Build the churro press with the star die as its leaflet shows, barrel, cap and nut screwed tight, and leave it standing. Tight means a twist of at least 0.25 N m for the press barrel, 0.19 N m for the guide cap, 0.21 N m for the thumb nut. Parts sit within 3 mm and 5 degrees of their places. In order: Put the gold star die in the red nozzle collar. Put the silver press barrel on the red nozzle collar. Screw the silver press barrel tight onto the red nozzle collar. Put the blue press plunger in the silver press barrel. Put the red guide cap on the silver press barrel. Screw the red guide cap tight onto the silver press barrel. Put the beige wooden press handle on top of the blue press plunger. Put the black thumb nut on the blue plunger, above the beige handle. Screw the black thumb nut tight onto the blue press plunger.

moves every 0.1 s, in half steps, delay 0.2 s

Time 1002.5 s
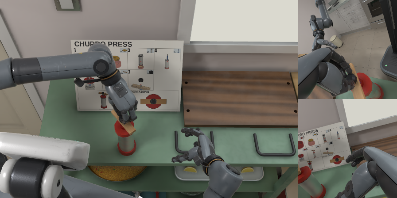C556 R529752376430565529539501592088t517495623i528599625m506599625r487540566e584695260 L481743398501600500448500585015t517468623i525436624m506437625r487459561e391681388

L500504502500592502500
L500504500500574502500r500500499
L498504500500550502500r500500499e541492505
L498504500500524502500r500500498
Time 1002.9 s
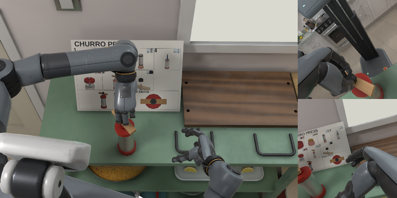C556 R529752376429565529539501592088t517495623i528599625m506599625r487540566e584695260 L482743398500600500511500599015t517468623i525436624m506437625r487458560e407682391

hold
L498502502500502500500
hold
L498504500
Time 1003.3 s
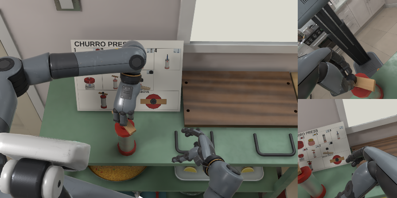C556 R529752376429565529539501592088t517495623i528599625m506599625r487540566e584695260 L482743398500600500521500598015t517468623i525436624m506437625r487458558e410681392

L498500500t500498499i500501499m500502499
L496486503500498502500t500499500i500501500m500501500
L496476503500490500500t500501500i500499500m500499500
L498482500500472500500t500502500i500497500m500498500
L498494498500454500500t500503500i500497500m500497499
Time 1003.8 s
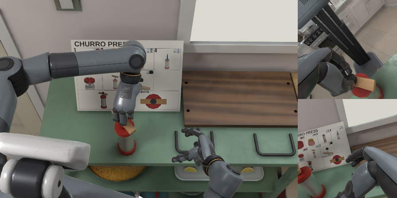C556 R529752376429565529539501592088t517495623i528599625m506599625r487540566e584695260 L482741399500600501520500598014t517467623i525437624m506437625r487458558e409680392

L498498498500430500500t500504500i500496500m500498499
L498500500498412498500t500504500m500497499e425494486
L498498500500406498500i500499500m500498500
L496498499500404500500
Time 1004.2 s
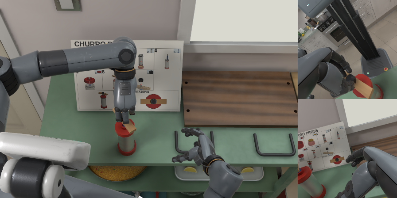C556 R529752376429565529539501592088t517495623i528599625m506599625r487540566e584695260 L481740398499600501478499597021t517471623i525433624m506433624r487458558e397680390

L497500496500404498500t500501500r500501504
L500500498500404498500t500501500r500501505
L500502498500406498500i500499500r500501506
L500502498502408498500r500500505
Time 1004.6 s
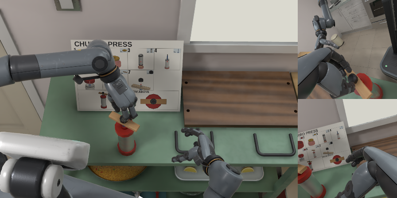C556 R529752376429565529539501592088t517495623i528599625m506599625r487540566e584695260 L481740398499600500419499558024t516473623i525433624m506432624r487459560e380677383

L499502496502412500500
L501500494500416498500r500500502e465542469
L503502493500414498500e477574471
L502502498502408500500t500501500
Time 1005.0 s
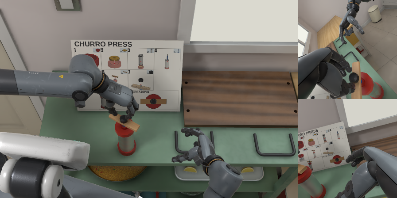C556 R529752376429565529539501592088t517495623i528599625m506599625r487540566e584695260 L481740398499600499400499494025t516474623i525432624m506432624r487459566e371678377

L504500499504404499500
L504502499504404499500
L504502499502404500500
L504500499502404502500
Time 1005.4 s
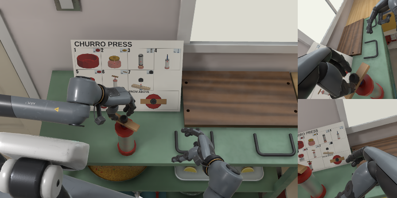C556 R528752376430565529539501592088t517495623i528599625m506599625r487540566e584695260 L481740397500600499427499431026t516474623i525432624m506432624r487460566e374693375

L504500499502416502500e579540524
L504498499502434502500
L502500500500462502500
L500500498500486502500
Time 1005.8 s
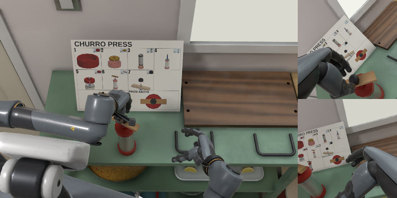C556 R529752376429565529539501592088t517495623i528599625m506599625r487540566e584695260 L482740397501600500484500401026t516474623i525432624m506432624r487460566e388703379

hold
hold
L502506498t500499500m500501500
L506514497t500496500i500503500m500505500
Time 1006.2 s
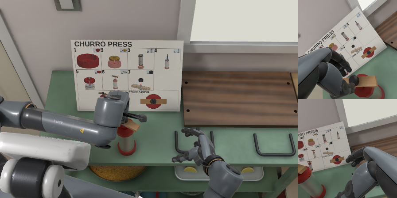C556 R529752376429565529539501592088t517495623i528599625m506599625r487540566e584695260 L482740397501600500496500400026t516474623i525432624m506432624r487460566e390704379

L504518497500502500500
L500516498500506500500i500503500m500504500
L498510500500520500500t500497500i500503500m500499500e480484499
L498508498500540500500t501498500i500501500m500501500e461470498
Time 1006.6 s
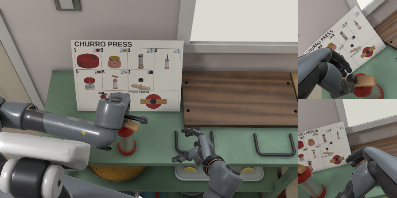C556 R529752376429565529539501592088t517495623i528599625m506599625r487540566e584695260 L483742397501600500494500400020t516471623i525434624m506436624r487460566e390705378

L498506498498568500500t502486496i500506498m500506498r500500498
L496506499498588500500t501492498i500503499m500504499r500500497
L496506499498596500500t500498499i500501500m500502500
L496506499498598500500t499499500e443430489
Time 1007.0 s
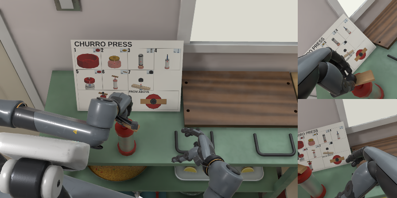C556 R529752376429565529539501592088t517495623i528599625m506599625r487540566e584695260 L483743397500600500458500409015t518468623i525436624m506437624r487459565e378696377

L496504499498598498500
L496504501498594498500
L496504503498588500500e505428517
L494504503498584500500
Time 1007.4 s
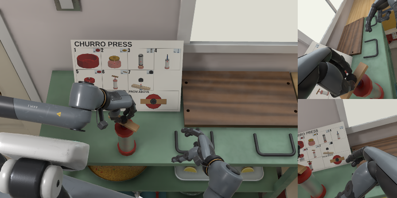C556 R529752376429565529539501592088t517495623i528599625m506599625r487540566e584695260 L482743396499600501408500461017t517469623i525436624m506437624r487460563e371681376

L496504503498582500500
L498504502498584500500t499498499
L498502500498588500500
L498502500496592501500
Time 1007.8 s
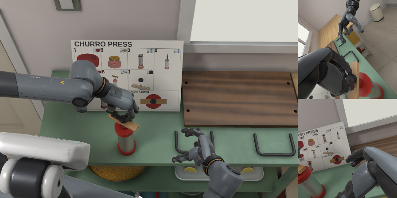C556 R529752376429565529539501592088t517495623i528599625m506599625r487540566e584695260 L482743397499600501403499523016t517469623i525436624m506437624r487460563e377673382

L500502502496596501500
L502502502498598500500
L502504500500600502500e592514528
L500502500500600502500e591498524
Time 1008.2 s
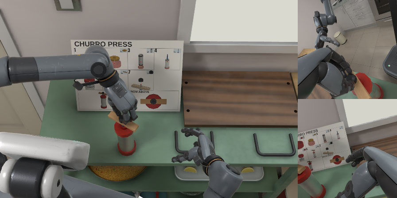C556 R529752376430565529539501592088t517495623i528599625m506599625r487540566e584695260 L481743398500600500440500580016t517469623i525436624m506437624r487460563e391679388

L500502502500594502500e588492518
L500502502500574502500
L500502500500550502500
L498502500500524502500t499497499i500502499m500503499
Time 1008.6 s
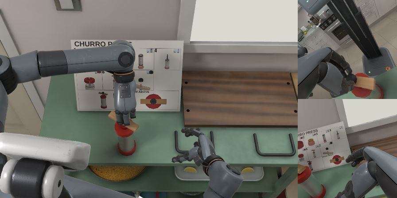C556 R529752376429565529539501592088t517495623i528599625m506599625r487540566e584695260 L482743398500600500505500600016t517469623i525436624m506437624r487460563e408678392

hold
L498502500500502500500t499497500
Li500501500
hold
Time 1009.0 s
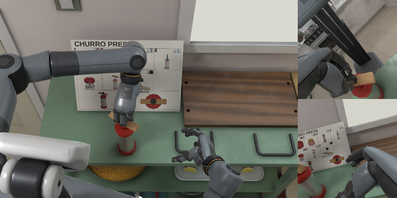C556 R529752376429565529539501592088t517495623i528599625m506599625r487540566e584695260 L482743398500600500521500598016t516469622i525437624m506438624r487460563e410678392

L498498502t500498499m500502499
L498484502500496500500t500500499m500501500
L498474500500488500500t500501500i500499500m500499500e488480502
L498480500500474500500t500503500i500498500m500498500
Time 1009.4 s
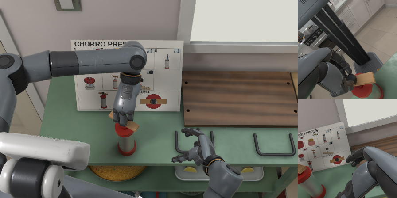C556 R529752376429565529539501592088t517495623i528599625m506599625r487540566e584695260 L482742398500600500520500598015t516468622i525437624m506437624r487460563e410678392

L498494498500454500500i500497500
L496500499500430500500t500502500i500499500
L496500501500412500500t500502500m500497500r500500501e425494486
L496500501500406500500t500503500i500499500r500500502
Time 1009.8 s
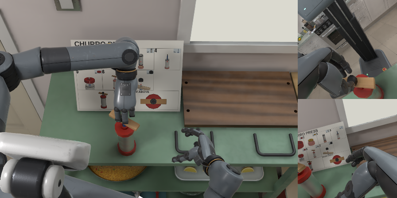C556 R529752376429565529539501592088t517495623i528599625m506599625r487540566e584695260 L482740398500600501486499599019t516471622i525435624m506436624r487460563e402676391

L498498498500404498500t500503501i500498501r500500503
L497500496500402498500e418478469
L500500498500406498500t501501501i500498501
L500500498500410498500i500499500m500499500
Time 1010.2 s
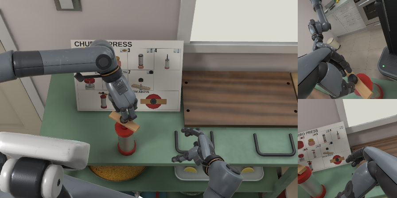C556 R529752376429565529539501592088t517495623i528599625m506599625r487540566e584695260 L481740398499600500424499565025t516474623i525433625m506433624r487460566e384673386

L500500498502414498500
L500500498502420498500
Re502500500 L501502494500424498500e466528475
L503502493500422498500e473580474
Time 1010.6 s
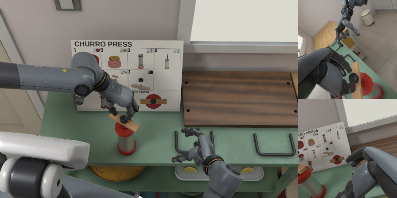C556 R529752376429565529539501592088t517495623i528599625m506599625r487540566e584695260 L481740398499600500400499505026t517474624i525432625m506432624r487460566e374668380

L501502496502412500500e484594476
L500502500502404500500
L504500499502404500500
L506500499502404500500
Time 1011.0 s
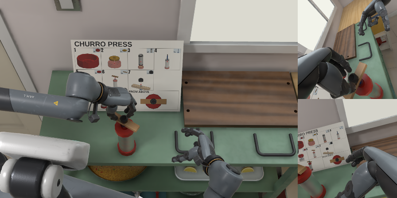C556 R528752376430565529539501592088t517495623i528599625m506599625r487540566e584695260 L481740397499600499417499444026t517474624i525432625m506432624r487460566e371684376

L506500499504402501500
L504500499502410502500e579556522
L502500500502426502500e571530523
L502500500502450502500
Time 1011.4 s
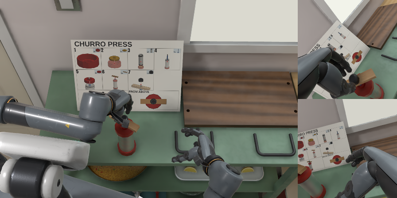C556 R529752376429565529539501592088t517495623i528599625m506599625r487540566e584695260 L482740397501600499473499404026t517474624i525432625m506432624r487460566e383698379

L500498500502476502500
hold
hold
hold
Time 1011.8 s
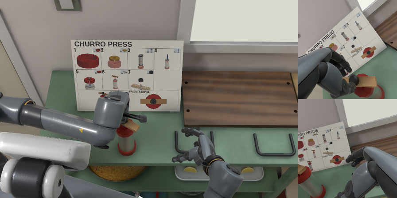C556 R529752376429565529539501592088t517495623i528599625m506599625r487540566e584695260 L482739397501600500496500400026t517474624i525432625m506432624r487460566e390701381

L504508499t500495500i500505500m500504500
L506514497500502500500
L504518497m500504500
L500516498500506500500t500496499m500501500
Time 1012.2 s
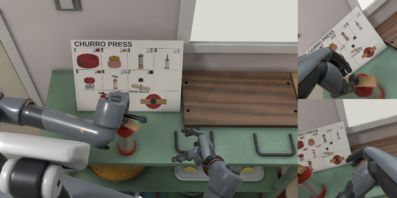C556 R529752376429565529539501592088t517495623i528599625m506599625r487540566e584695260 L483741397500600500495500400020t517471624i525435625m506435624r487460566e391701381

L500510498500522500500t500491498i500504499m500504499r500500498
L498506498498540500500t500494498i500503499m500502499r500500497e461472496
L498506498498566500500m500502499
L496506499498588500500m500503499r500500498
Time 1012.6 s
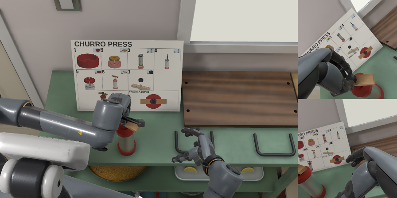C556 R529752376429565529539501592088t517495623i528599625m506599625r487540566e584695260 L483742397500600500480500402015t517467623i525437624m506436624r487459565e386699380

L496506499498598500500t500496499e426434482
L496506499498598500500m500502500
L494504501498596500500
L496504501498594498500e487428504
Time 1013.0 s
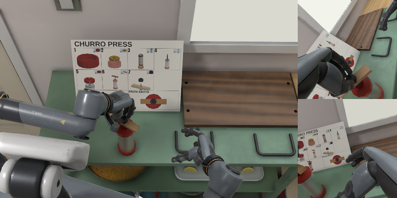C556 R528752376429565529539501592088t517495623i528599625m506599625r487540566e584695260 L482743396499600500422500437015t517468623i525437624m506436624r487460563e373686377

L496504503498588498500
L497504505498582500500
L496504503498580500500
L496504501498580500500
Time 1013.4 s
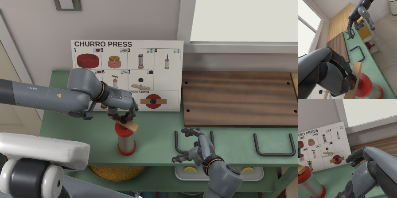C556 R529752376429565529539501592088t517495623i528599625m506599625r487540566e584695260 L482743397499600501400499499014t517468623i525437624m506437624r487460563e373672380

L498502500498582500500
L500502502498590500500e560520531
L500502502498598500500
L500502500498598500500m500502499
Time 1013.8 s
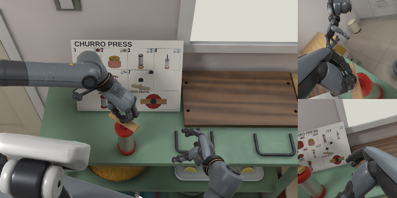C556 R529752376430565529539501592088t517495623i528599625m506599625r487540566e584695260 L481743397500600501418499558014t517467623i525437624m506436624r487460563e383673385

L502502500498598502500r500500499e587518526
L502502500500600502500
L502502500500596502500e590498518
L502502502500578502500e569486511
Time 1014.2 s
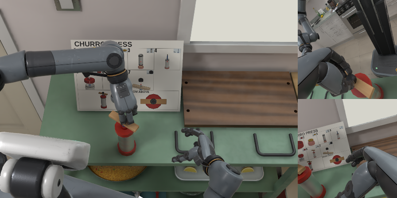C556 R529752376429565529539501592088t517495623i528599625m506599625r487540566e584695260 L482743398500600500479500598014t517467623i525437624m506437624r487459562e400677391

L500502502500556502500
L498502500500530500500
L498502500500510500500
hold
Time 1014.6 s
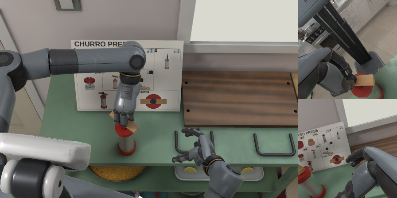C556 R529752376429565529539501592088t517495623i528599625m506599625r487540566e584695260 L482743398500600500521500598014t517467623i525438624m506437624r487460562e411676392

hold
hold
L500488500500496500500t500498500
L498476500500492500500t500499500i500501500m500501500
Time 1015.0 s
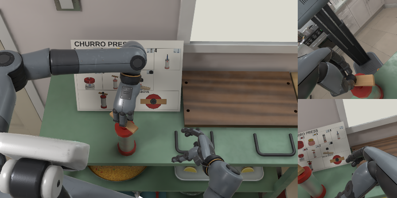C556 R529752376429565529539501592088t517495623i528599625m506599625r487540566e584695260 L482743398500600500522500598014t517467623i525438624m506437624r487460562e411676392

L496480501500478500500t500501500i500499500m500499500
L496492501500458500500t500502500i500498500
L498498498500434500500t500503500i500497500m500498500e444490493
L498498498500414500500t500503500i500496500m500497500
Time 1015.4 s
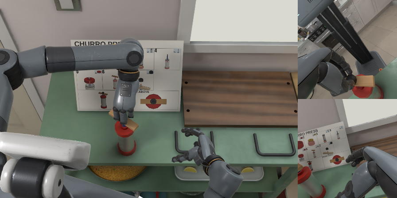C556 R529752376429565529539501592088t517495623i528599625m506599625r487540566e584695260 L481740398500600501504499600015t517468623i525438624m506436624r487460562e406675392

L498498500500406498500t500504500r500500501
L498498498500404498500t500504500i500497500r500500503e415482475
L498500498500404498500r500500504
L498500498500406498500
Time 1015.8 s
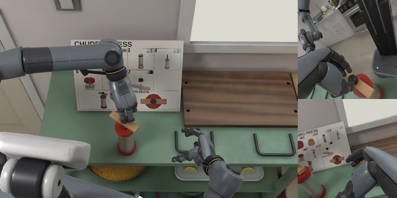C556 R529752376429565529539501592088t517495623i528599625m506599625r487540566e584695260 L481740398499600501440499580022t517472623i525434624m506433624r487460563e390671388

L498500498500410498500t500501501i500499501r500500502
L500500498500416498500
L500500498502422498500m500499500
L501500496502426498500e464510478
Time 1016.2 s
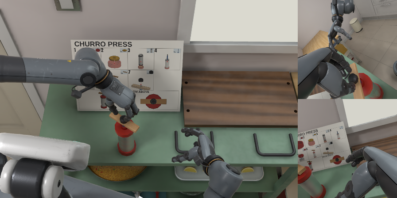C556 R529752376429565529539501592088t517495623i528599625m506599625r487540566e584695260 L481740397499600500403499525025t517474624i525432625m506433624r487460566e377666382

Re498500502 L503502493500426498500e468556477
L501504496500416500500e478588479
L500502498502408500500
L502500500504404499500
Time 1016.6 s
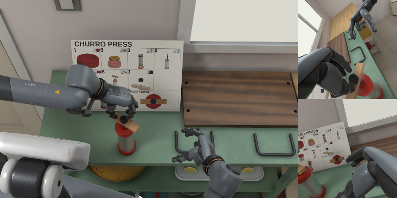C556 R529752376429565529539501592088t517495623i528599625m506599625r487540566e584695260 L481740396499600499406499467026t517474624i525432625m506432624r487460566e370675377

L506500499502404500500
L506500499502402500500
L504500499502406502500
L504500499502420502500e575540524
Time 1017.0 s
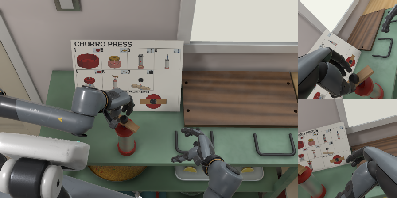C556 R529752376430565529539501592088t517495623i528599625m506599625r487540566e584695260 L482740397501600499452499412026t517474624i525432625m506432624r487460566e378690379

L502500500502440502500
L500498500502466502500
L500498500
hold
